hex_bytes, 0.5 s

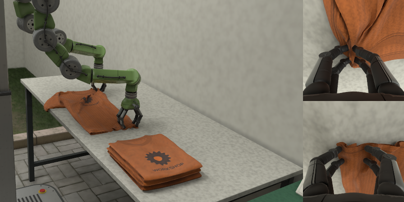R -56 757 1729, 0 100 0, -88 0 -47, 54, tips 18 -36 147, 18 35 147, -18 34 147, -18 -33 147. L -287 757 2229, 0 100 0, -99 1 -16, 1, tips 18 1 146, 18 -16 146, -18 -10 148, -18 6 148. Base. Camera 775, 3 34 94, 100 -8 0

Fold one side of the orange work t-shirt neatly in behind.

8008008008008008009318008507F480079E7F48007A37F78008737FD800800800800800800FFF800800800800800800800800800800800800800800800
